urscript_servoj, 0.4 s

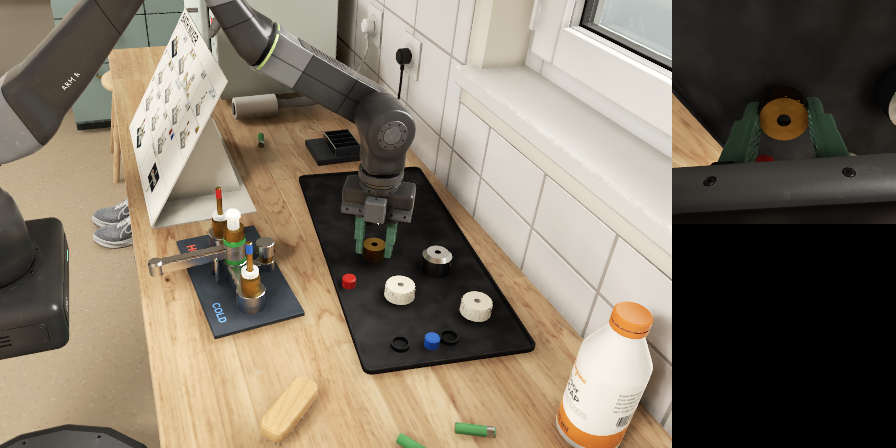R joints 5 57 65 0 58 -64, 665 -121 33, 0 0 -100, 86 -51 0, 37. Torso joints 542. Base. Camera 299 -918 670, 29 78 -56, 95 -32 4
servoj([0.0906, 0.9886, 1.1383, -0.0031, 1.0140, -1.1240])
rq_move(169)
set_torso([0.542])
set_base([0.000, 0.000, 0.0000])

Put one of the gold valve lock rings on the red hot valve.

servoj([0.0663, 0.8349, 1.2863, -0.0017, 1.0185, -1.4505])
rq_move(192)
set_base([0.000, 0.000, -0.0003])
